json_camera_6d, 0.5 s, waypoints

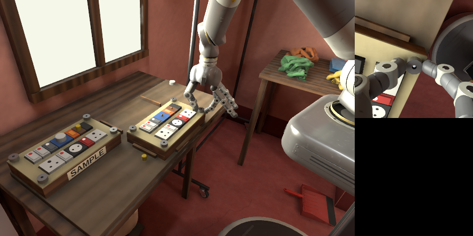R 93 -43 920, -7 82 57, 97 19 -17, 21, tips 0 -23 176, 30 125 157, 0 21 179, -30 125 157. Camera 566, 7 -82 -57
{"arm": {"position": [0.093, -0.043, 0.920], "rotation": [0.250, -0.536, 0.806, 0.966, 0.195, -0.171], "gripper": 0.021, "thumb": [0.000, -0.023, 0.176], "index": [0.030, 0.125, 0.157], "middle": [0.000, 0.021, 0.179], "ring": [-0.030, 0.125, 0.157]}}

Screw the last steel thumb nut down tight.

{"arm": {"position": [0.093, -0.043, 0.920], "rotation": [0.372, -0.506, 0.778, 0.926, 0.261, -0.273], "gripper": 0.002, "thumb": [0.000, 0.010, 0.159], "index": [0.030, 0.112, 0.167], "middle": [0.000, -0.028, 0.149], "ring": [-0.030, 0.112, 0.167]}}
